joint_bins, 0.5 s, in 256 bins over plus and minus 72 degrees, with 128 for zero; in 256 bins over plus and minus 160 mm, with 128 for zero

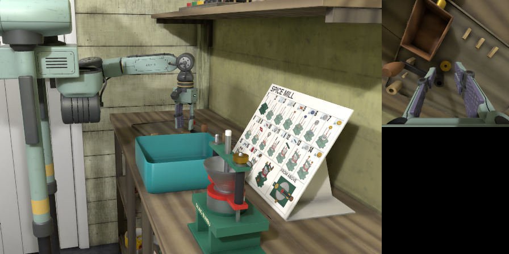R joints -88 99 82 108 -101 -95 -61, 621 256 67, 0 0 -100, -65 76 0, 42. Torso joints 596. Base. Camera 218 -1175 448, 28 93 -25, 96 -28 1

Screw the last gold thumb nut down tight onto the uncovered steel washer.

128 125 131 130 132 130 127 88 128 128 128 128
